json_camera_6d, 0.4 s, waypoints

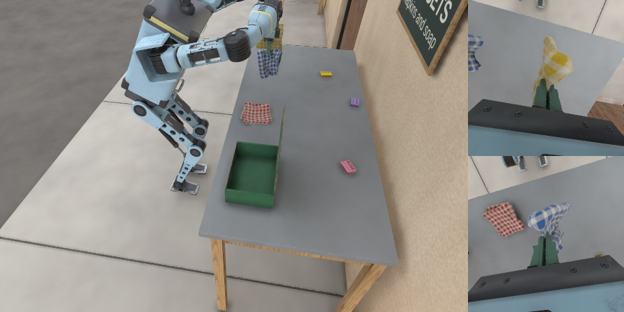R 171 -515 1525, 0 70 72, 19 -71 68, 3. L 210 -689 1695, 0 70 71, 17 -70 69, 3. Base. Camera 973, 0 -70 -71
{"right": {"position": [0.171, -0.515, 1.525], "rotation": [-0.983, -0.133, 0.129, 0.185, -0.705, 0.684], "gripper": 0.003}, "left": {"position": [0.210, -0.689, 1.695], "rotation": [-0.985, -0.122, 0.123, 0.173, -0.704, 0.689], "gripper": 0.003}, "base": [0.000, 0.000, 0.000]}

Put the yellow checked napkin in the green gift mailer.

{"right": {"position": [0.171, -0.515, 1.526], "rotation": [-0.983, -0.133, 0.129, 0.185, -0.705, 0.685], "gripper": 0.004}, "left": {"position": [0.211, -0.690, 1.695], "rotation": [-0.985, -0.122, 0.124, 0.174, -0.704, 0.689], "gripper": 0.002}, "base": [-0.001, -0.072, -0.003]}
